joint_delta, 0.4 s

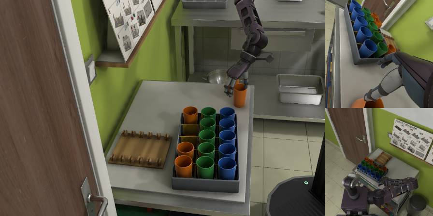R joints 74 66 -121 128 9 -53 91, 386 -203 126, 1 0 -100, 99 15 1, 73, tips 13 -4 105, 20 82 105, 5 82 105, -8 33 56, -18 33 50. Torso joints 850. Base. Camera 1116 811 934, -31 -76 -58, -90 42 -7

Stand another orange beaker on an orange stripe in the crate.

R469610473529422551497501t500499500i500501500m500501500r500500500l500500500 T501 B500500500
